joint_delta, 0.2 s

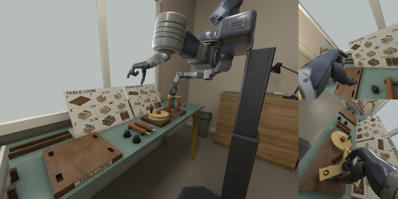R joints 55 75 -84 62 110 -78 -77, 535 -295 228, 0 0 -100, 19 98 0, 45, tips 15 16 124, 24 77 125, 7 77 125, -10 40 66, -22 39 60. L joints 82 97 -83 131 39 -80 90, 462 339 412, 39 13 -91, -76 -51 -40, 57, tips 15 2 124, 15 -96 125, 6 -44 74, -10 -40 66, -22 -39 60. Torso joints 819. Base. Camera -90 812 438, 65 -73 -21, -74 -67 0

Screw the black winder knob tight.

R392530494346538344248501t500500500i500500500m500500500r500500499l500500500 L502500501502501500500501t500500501i500500500m500500499r500500500l500500500 B500500500
